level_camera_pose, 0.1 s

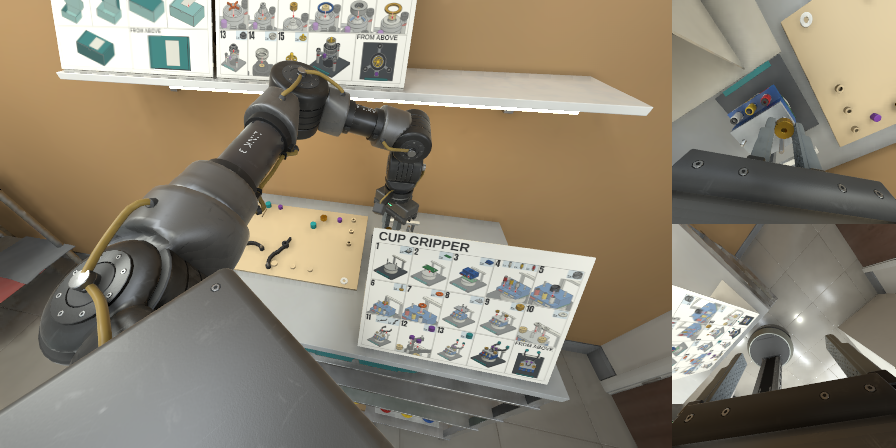R 538 263 66, 0 100 0, 72 0 -69, 110. L 153 505 497, 0 100 0, -59 0 81, 25. Base. Head 44 44. Camera 638, 0 70 72, 100 0 0
R635566266500600500572500431110 L538626374500600500441500581025 B500500500 E500500

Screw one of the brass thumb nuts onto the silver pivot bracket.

R634566267 L538627374500600500441500581000
